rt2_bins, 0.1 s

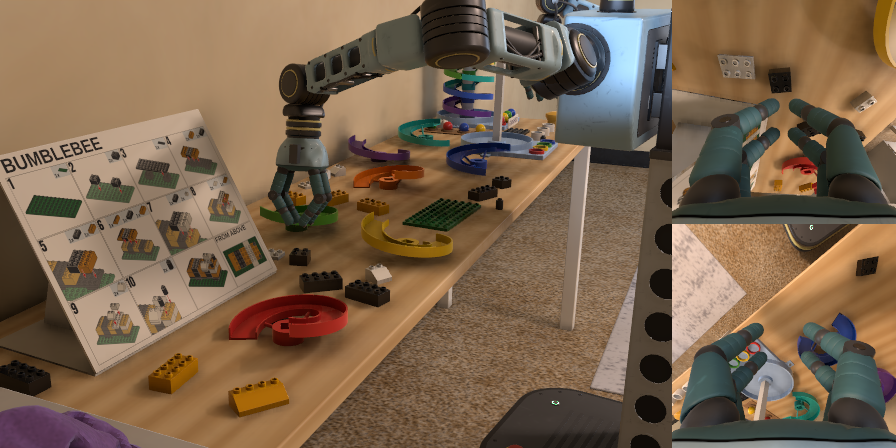R 310 -390 194, 0 0 -100, 50 87 0, 40, tips 19 -29 131, 19 28 131, -19 28 131, -19 -28 131. L 412 496 88, -6 18 -98, -95 -30 0, 9, tips 19 13 131, 19 -12 131, -19 -12 131, -19 12 131. Base. Camera -372 1574 492, 52 -80 -30, -84 -55 0

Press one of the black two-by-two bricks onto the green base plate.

0 128 128 128 128 128 128 162 128 128 128 128 128 128 128 128 128 128 128 128 128 128 128 128 128 128 235 128 128 128 128 128 128 128 128 128 128 128 128 128 128 128
